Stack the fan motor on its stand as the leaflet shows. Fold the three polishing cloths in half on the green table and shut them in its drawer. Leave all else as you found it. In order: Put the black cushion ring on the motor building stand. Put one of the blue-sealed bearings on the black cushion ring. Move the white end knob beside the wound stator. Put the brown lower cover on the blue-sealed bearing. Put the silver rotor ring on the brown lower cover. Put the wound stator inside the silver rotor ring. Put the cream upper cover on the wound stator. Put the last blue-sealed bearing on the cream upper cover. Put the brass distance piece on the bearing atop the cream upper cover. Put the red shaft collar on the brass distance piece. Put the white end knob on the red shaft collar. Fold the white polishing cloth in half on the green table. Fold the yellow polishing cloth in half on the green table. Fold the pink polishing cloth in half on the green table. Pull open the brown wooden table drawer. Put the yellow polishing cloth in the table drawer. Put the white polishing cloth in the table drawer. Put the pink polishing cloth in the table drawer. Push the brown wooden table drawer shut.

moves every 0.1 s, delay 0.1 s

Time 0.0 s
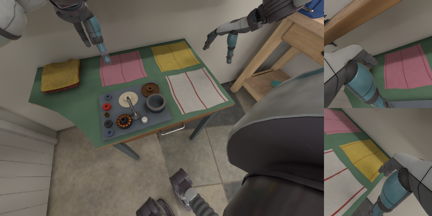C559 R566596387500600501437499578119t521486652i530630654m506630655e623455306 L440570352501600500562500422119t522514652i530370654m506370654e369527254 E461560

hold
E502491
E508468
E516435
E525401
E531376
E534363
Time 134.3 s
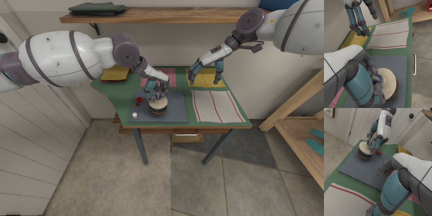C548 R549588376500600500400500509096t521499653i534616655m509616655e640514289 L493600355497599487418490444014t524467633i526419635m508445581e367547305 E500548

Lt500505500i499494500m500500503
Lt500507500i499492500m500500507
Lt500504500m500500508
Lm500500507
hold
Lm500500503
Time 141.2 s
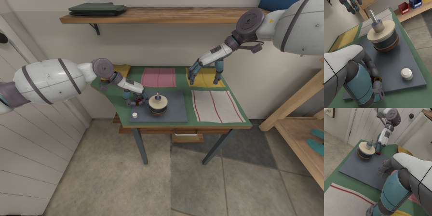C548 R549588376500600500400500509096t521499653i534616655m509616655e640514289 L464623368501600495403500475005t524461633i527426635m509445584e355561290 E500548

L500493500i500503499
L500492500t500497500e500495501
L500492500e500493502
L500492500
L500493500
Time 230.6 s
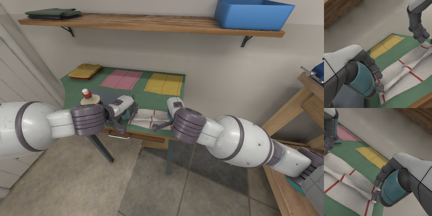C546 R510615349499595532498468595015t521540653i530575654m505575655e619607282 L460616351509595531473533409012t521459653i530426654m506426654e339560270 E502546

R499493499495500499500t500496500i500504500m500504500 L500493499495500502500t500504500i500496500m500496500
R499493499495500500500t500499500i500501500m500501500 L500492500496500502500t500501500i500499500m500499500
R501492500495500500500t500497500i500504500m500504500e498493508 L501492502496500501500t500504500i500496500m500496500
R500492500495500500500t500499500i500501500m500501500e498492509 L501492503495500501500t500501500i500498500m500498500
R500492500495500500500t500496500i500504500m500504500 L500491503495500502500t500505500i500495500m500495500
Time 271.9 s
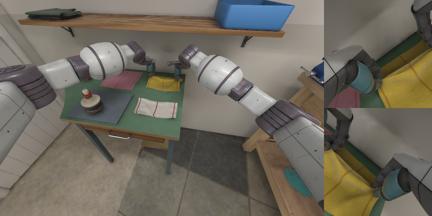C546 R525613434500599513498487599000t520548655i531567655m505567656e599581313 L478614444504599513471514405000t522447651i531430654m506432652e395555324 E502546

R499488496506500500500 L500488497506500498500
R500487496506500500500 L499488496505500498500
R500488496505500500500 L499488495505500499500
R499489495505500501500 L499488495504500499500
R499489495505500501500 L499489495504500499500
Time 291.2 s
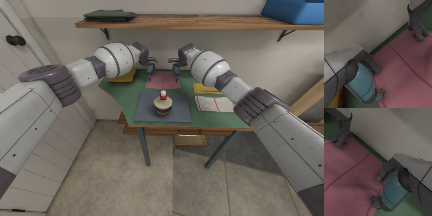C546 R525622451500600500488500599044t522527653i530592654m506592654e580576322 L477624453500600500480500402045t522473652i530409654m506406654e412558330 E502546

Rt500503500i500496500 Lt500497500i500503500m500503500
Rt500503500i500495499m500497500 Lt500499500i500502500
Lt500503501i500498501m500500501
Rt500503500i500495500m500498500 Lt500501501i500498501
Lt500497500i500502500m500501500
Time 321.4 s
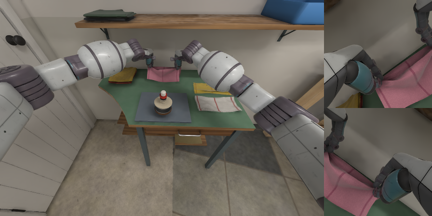C546 R525601450496593536490464593000t523550652i530569654m506572653e597579315 L477602454507593535482536408000t521445651i530434654m506432653e394555323 E502546

R500488499505500501500 L500488499505500499500e493501496
R500488499504500500500 L499488499505500499500e493500496
R501487500504500500500 L500488498504500499500
R501487500504500501500 L500488498504500499500
R500491499504500501500 L500490499503501499500
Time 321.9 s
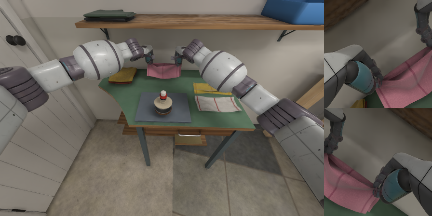C546 R525594451495590544490456589000t523550652i530569654m506572653e599580313 L477595453509590543483544412000t521445651i530434654m506432653e390556321 E502546

R500494499 L500494500502500500500
R500497500 L500497500501500500500
hold
hold
hold
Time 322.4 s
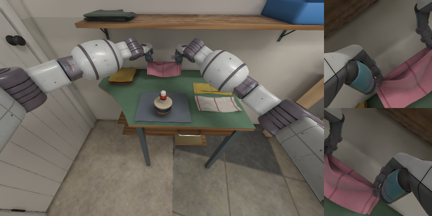C546 R525591450495588546490453588000t523550652i530569654m506572653e600580313 L477592453509588546482547413000t521445651i530434654m506432653e389556320 E502546

hold
hold
hold
hold
hold
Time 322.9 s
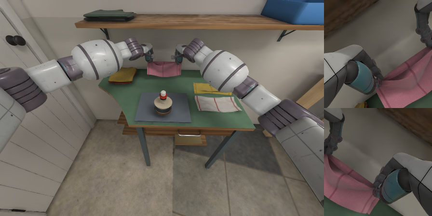C546 R525591450495589546490453588000t523550652i530569654m506572653e600580313 L477592453509588546482547413000t521445651i530434654m506432653e389556320 E502546

hold
hold
hold
hold
hold
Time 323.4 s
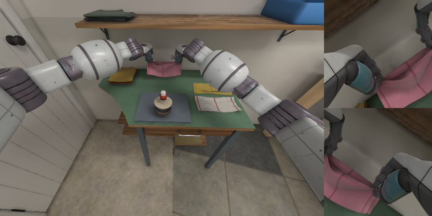C546 R525591450495589546490453588000t523550652i530569654m506572653e600580313 L477592453509588546482547413000t521445651i530434654m506432653e389556320 E502546

hold
hold
hold
R500501502501500500500 L500501501501500500500
R500503504e500498501 L500503503
R500506506 L500506506
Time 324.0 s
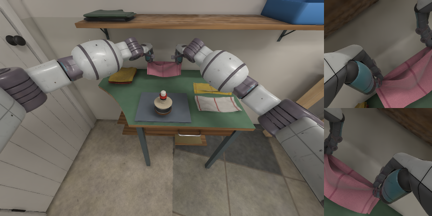C546 R525591451495588547490453588000t523550652i530569654m506572653e600581313 L477592454509588546482547414000t521445651i530434654m506432653e389556320 E502546

R501507508501500500500 L500507508501500500500
R500507508 L500508509
R501507508501500500500 L501508508501500499500
R501506508 L501506508
R501507508502500500500 L500506508501500500500
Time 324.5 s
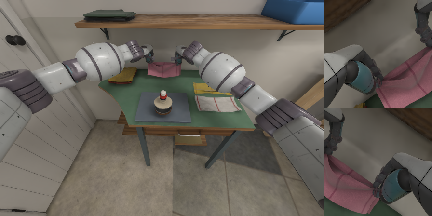C546 R525595455495588548490452587000t523550652i530569654m506572653e598581314 L477596457510588547483548414000t521445651i530434654m506432653e391559321 E502546

R500507508 L500507508502500500500
R500507506 L500508506
R500506502 L500507503500500500500
R500506498498500500500 L500505499498500501500
R500504494496500500500 L500504494497500501500
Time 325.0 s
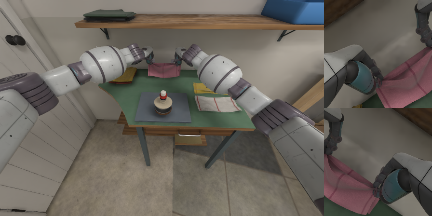C546 R526598458495587549490451586000t523550652i530569654m506572653e596582314 L477600461510587548483549415000t521445651i530434654m506432653e394561322 E502546

R500503492496500500500 L500503491496500501500e497492500
R499503490496500499500 L499504490495500501500
R499504490495500499500 L500503491495500501500
R500504490495500500500 L500504490495500501500
R499504491496500500500 L500502490496500501500
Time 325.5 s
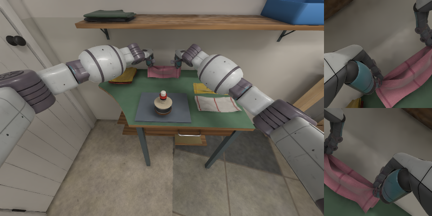C546 R525601454496590543490457590000t523550652i530569654m506572653e597582314 L477603457508590542482543411000t521445651i530434654m506432653e393559322 E502546

R499503490496500499500 L499502490496500501500
R499503490496500499500 L499503490497500500500
R500502490497500500500 L499503490497500500500
R500503490497500500500e506497499 L499504490496500501500
R500503490496500500500 L500502490496500501500
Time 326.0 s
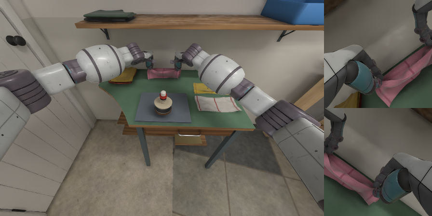C546 R525603448496593537489463592000t523550652i530569654m506572653e599582313 L477604451507593536481537409000t521445651i530434654m506432653e390558321 E502546

R500502490496500499500 L501503490496500501500
R499502490496500499500 L500503490496500501500e496496498
R499503490496500500500 L499503490497500500500e496495499
R500504490497500500500 L499504490497500500500
R500504491497500500500 L499505491497500501500
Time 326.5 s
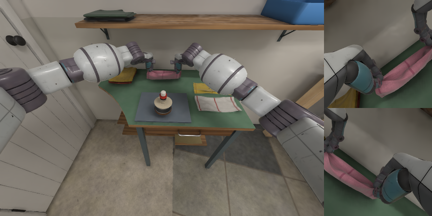C546 R525605442497595530489470595000t523550652i530569654m506572653e601581312 L477606445506595530481531407000t521445651i530434654m506432653e388556320 E502546

R500506491497500500500 L500505491497500501500
R500506492497500500500 L500506492497500501500
R500507491497500499500 L500507492497500500500
R499506491497500499500 L500506491497500500500
R499506491 L499506491497500501500
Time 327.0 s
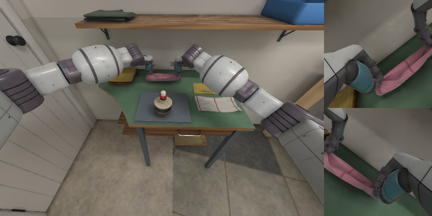C546 R525607437497597526489474596000t523550652i530569654m506572653e603582311 L477609440505597525481526405000t521445651i530434654m506432653e387556319 E502546

R500505492498500500500 L499506491497500501500
R500506492497500500500 L500507491
R499507492497500500500 L500507492498500500500
R499507492497500500500 L499507493497500500500
R500508492 L499507493
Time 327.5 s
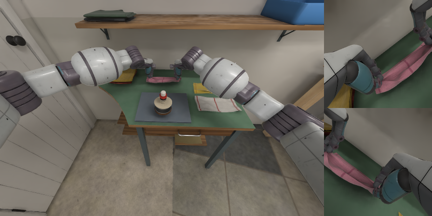C546 R524611433498598521489479597000t523550652i530569654m506572653e604583310 L476612435504598521480522404000t521445651i530434654m506432653e385557318 E502546

R500508493498500499500 L500508492498500501500
R500509493498500499500 L500509492498500501500e499500500
R499508493498500500500 L500508493498500501500e499499500
R500509493498500500500 L499508493498500500500e498500499
R500507493498500500500 L500508493498500500500
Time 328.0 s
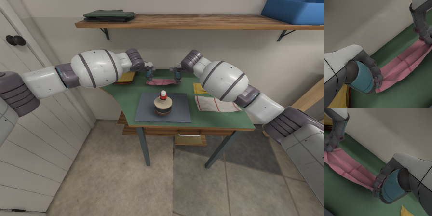C546 R524615428498598518489482598000t523550652i530569654m506572653e605585308 L476616431503598517480518404000t521445651i530434654m506432653e384558318 E502546

R500507493498500500500 L500508493498500500500
R500509493498500500500 L500509493498500501500
R500509494e504500498 L500508494
R500507495499500500500e503499499 L500507495499500500500
R500504496 L499505496
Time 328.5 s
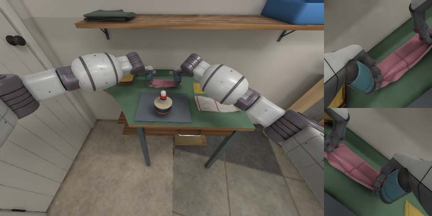C546 R524620425498599515489485598000t523550652i530569654m506572653e606586307 L476621427503599514480515403000t521445651i530434654m506432653e383559317 E502546

R499502497499500500500
hold
hold
hold
hold
R500498500 L500498499
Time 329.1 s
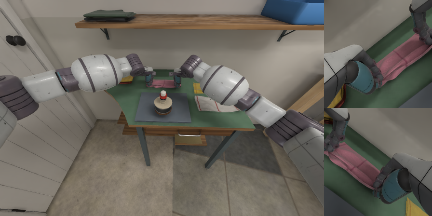C546 R524621423498599514489486598000t523550652i530569654m506572653e607586306 L476622426503599514480514403000t521445651i530434654m506432653e382560316 E502546

R500495499 L500496499
R500491497 L500492498
R500489496 L500489496
R500488496 L500487496
R500488496 L500488496
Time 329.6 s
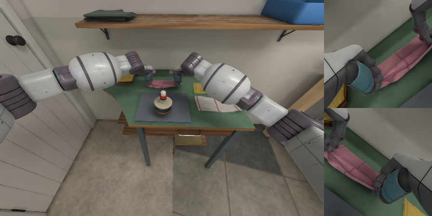C546 R524617422498599514489486598000t523550652i530569654m506572653e607586306 L476618425503599514480514403000t521445651i530434654m506432653e382559316 E502546

R500489496 L500489496
R500489495 L500489495e496491499
R500489494 L500489494
R500489494 L500490493
R500490493 L499490492
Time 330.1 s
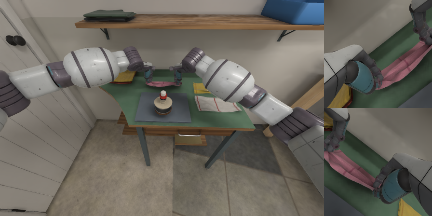C546 R524612420498599514489486598000t523550652i530569654m506572653e609584306 L476613423503599514480514403000t521445651i530434654m506432653e380555315 E502546

R500490493 L499490493
R500490493 L499490493
R500491493 L500490493
R500493494 L500492494
R499494496 L500495496
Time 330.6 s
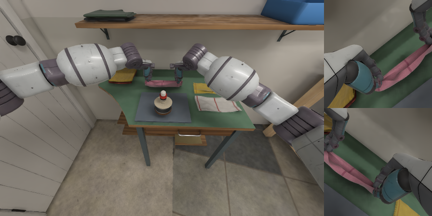C546 R524606416498599514489486598000t523550652i530569654m506572653e611582306 L476607419503599514480514403000t521445651i530434654m506432653e377553314 E502546

hold
L500499500
hold
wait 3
R500498499 L500498499
R500495498e503494501 L500495498499500500500
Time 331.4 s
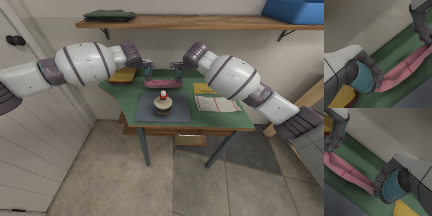C546 R523605415498599514489486598000t523550652i530569654m506572653e611582306 L476606418503599514480514403000t521445651i530434654m506432653e376553314 E502546

R500492497499500499500 L500492497
R500490496 L500490496499500501500
R500489495499500500500 L499489495499500501500
R500489495498500500500 L499489495498500500500e499492500
R500489495 L500490496e499491500
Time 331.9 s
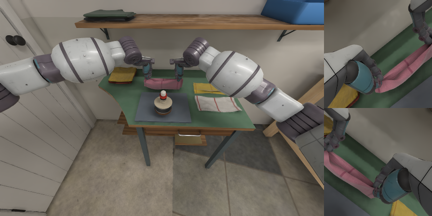C546 R523600413499599512489488599000t523550652i530569654m506572653e612579307 L475601416502599512480512403000t521445651i530434654m506432653e376551314 E502546

R500489496 L500490496498500500500
R500490496498500500500 L500490495498500501500
R500489495497500500500 L500489495498500501500
R500490495497500500500 L500490495497500501500
R500491495497500499500 L499491495497500501500
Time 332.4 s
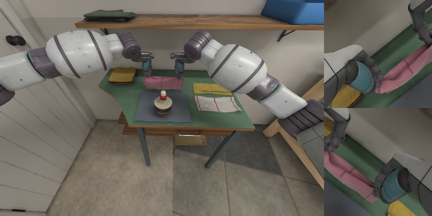C546 R523595410499600509489491599000t523550652i530569654m506572653e612576308 L475596413502600509480509402000t521445651i530434654m506432653e375547314 E502546

R500494496497500499500 L500494496497500500500
R500498498497500500500 L500499498498500500500
R500504501498500500500 L500505500498500500500
R500509502 L500509502
R500511503 L500510503499500501500
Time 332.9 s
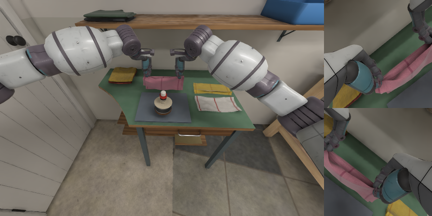C546 R523594409500600504489496599000t523550652i530569654m506572653e611575309 L475595412501600504480505402000t521445651i530434654m506432653e376546314 E502546

R500510504499500500500 L500510504
R500508506 L500508506
R500506508500500500500 L500506508
R500504510501500500500 L500503510e504499503
R501503511 L501502511501500499500e504498503
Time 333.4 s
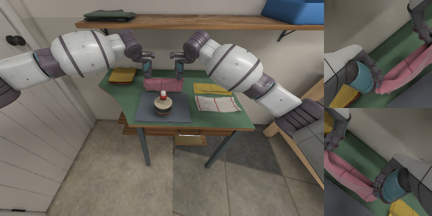C546 R523598412500600504489496599000t523550652i530569654m506572653e610576309 L476600415500600504480504402000t521445651i531434654m506432653e378548315 E502546

R501502511502500500500 L501502511
R501502511 L500502511501500500500
R501503510 L500503511
R501503511501500500500e497497503 L501503511502500500500
R500502511 L500503511
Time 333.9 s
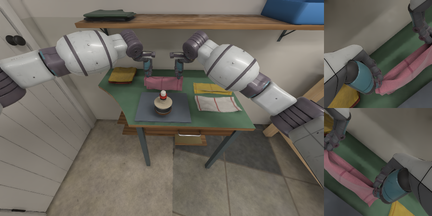C546 R524599418499600505489495599000t523550652i530569654m506572653e607576310 L476601421501600505480505402000t521445651i531434654m506432653e381548317 E502546

R500503511501500500500 L500502511
R500503510 L500503511
R501504510 L500504510
R501506510 L501506510
R501507509 L501506509
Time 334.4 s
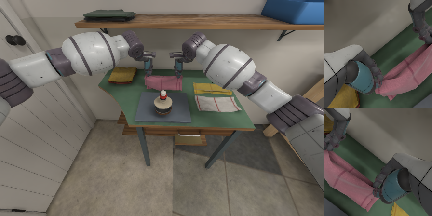C546 R524601424499600506489494599000t523550652i530569654m506572653e605576312 L476602426501600506480506402000t521445651i531434654m506432653e384549319 E502546

R500507509 L500508509
R500507509500500500500 L499507509
R500507509 L500508509
R501508508 L501507509e507500504
R501508509500500500500 L501508508499500500500
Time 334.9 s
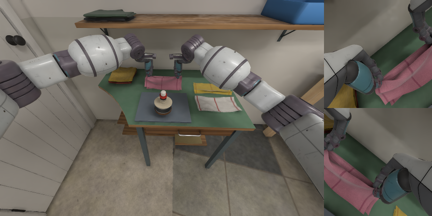C546 R524605429500600506489494599000t523550652i530569654m506572653e602577313 L476607431501600506480506402000t521445651i531434654m506432653e387551320 E502546

R501507509499500500500 L500507508
R500507508 L500509508
R500508507499500500500 L500508508499500500500
R501510507499500500500 L500508507
R501509507499500500500 L501508507499500501500
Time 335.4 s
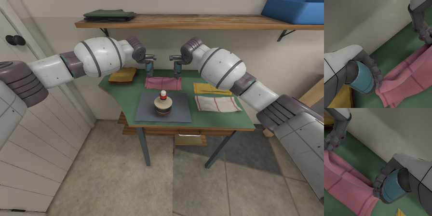C546 R524609433500600504488496599000t523550652i530569654m506572653e598577315 L477611435501600504480504402000t521445651i531434654m506432653e391552322 E502546

R500509507499500500500 L500510507499499501500
R500509507498500499500 L500509507499499500500
R500510507 L500510507498500500500
R500509507499500500500e494497504 L500509507
R501509507498500500500 L500510507498500501500
